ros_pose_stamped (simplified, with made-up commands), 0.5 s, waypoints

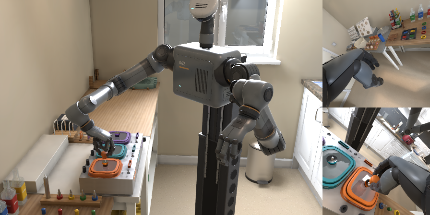R 507 -177 1031, 0 0 -100, -68 73 0, 22, tips 17 28 123, 25 66 125, 6 66 124, -14 42 56. L 455 436 1239, 0 -1 -100, -100 -1 0, 36, tips 17 -20 124, 26 -73 124, 6 -73 124, -13 -40 67. Base. Camera 1254 956 1767, -65 -67 -36, -72 69 1
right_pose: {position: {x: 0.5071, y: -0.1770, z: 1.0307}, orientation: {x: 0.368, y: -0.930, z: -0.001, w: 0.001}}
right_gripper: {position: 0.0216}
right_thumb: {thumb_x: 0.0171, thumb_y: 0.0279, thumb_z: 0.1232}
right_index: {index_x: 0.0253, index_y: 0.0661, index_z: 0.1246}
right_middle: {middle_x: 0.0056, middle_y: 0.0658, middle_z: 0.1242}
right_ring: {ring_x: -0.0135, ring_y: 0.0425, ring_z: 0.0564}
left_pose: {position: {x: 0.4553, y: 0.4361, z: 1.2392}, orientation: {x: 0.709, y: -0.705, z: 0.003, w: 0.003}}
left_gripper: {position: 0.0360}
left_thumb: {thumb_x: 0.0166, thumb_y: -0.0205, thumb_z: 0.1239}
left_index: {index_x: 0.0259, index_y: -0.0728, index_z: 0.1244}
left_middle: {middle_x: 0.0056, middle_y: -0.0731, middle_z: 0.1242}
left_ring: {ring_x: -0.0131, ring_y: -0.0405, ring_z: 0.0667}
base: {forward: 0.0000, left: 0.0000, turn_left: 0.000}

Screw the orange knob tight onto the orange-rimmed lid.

right_pose: {position: {x: 0.5065, y: -0.1776, z: 1.0257}, orientation: {x: 0.367, y: -0.930, z: 0.001, w: 0.020}}
right_gripper: {position: 0.0064}
right_thumb: {thumb_x: 0.0198, thumb_y: 0.0488, thumb_z: 0.1163}
right_index: {index_x: 0.0242, index_y: 0.0548, index_z: 0.1214}
right_middle: {middle_x: 0.0056, middle_y: 0.0558, middle_z: 0.1202}
right_ring: {ring_x: -0.0134, ring_y: 0.0425, ring_z: 0.0564}
left_pose: {position: {x: 0.4550, y: 0.4358, z: 1.2394}, orientation: {x: 0.709, y: -0.705, z: 0.003, w: 0.002}}
left_gripper: {position: 0.0365}
left_thumb: {thumb_x: 0.0165, thumb_y: -0.0205, thumb_z: 0.1239}
left_index: {index_x: 0.0259, index_y: -0.0731, index_z: 0.1244}
left_middle: {middle_x: 0.0056, middle_y: -0.0738, middle_z: 0.1243}
left_ring: {ring_x: -0.0132, ring_y: -0.0404, ring_z: 0.0668}
